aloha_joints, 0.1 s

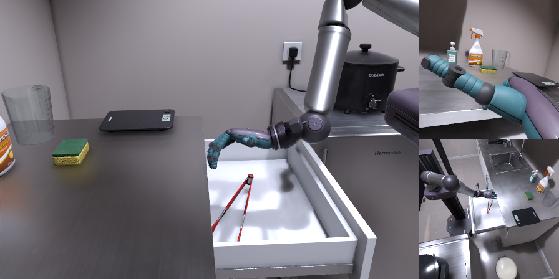R joints -43 74 35 112 -19 -61 -1, 122 551 16, -30 64 -71, 48 74 47, 26, tips 123 19 42, 21 55 125, 4 65 126, -12 73 122, -40 95 107. Torso joints 789. Camera -636 604 414, 92 -4 -40, -5 -100 -1
[-0.748, 1.286, 0.615, 1.961, -0.325, -1.068, -0.014, 0.27, 0.123, 0.019, 0.042, 0.021, 0.055, 0.125, 0.004, 0.065, 0.126, -0.012, 0.073, 0.122, -0.040, 0.095, 0.107, 0.789]

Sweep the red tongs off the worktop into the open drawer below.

[-0.695, 1.272, 0.592, 2.050, -0.345, -1.127, -0.015, 0.26, 0.123, 0.019, 0.042, 0.021, 0.055, 0.125, 0.004, 0.065, 0.126, -0.012, 0.073, 0.122, -0.040, 0.095, 0.107, 0.789]
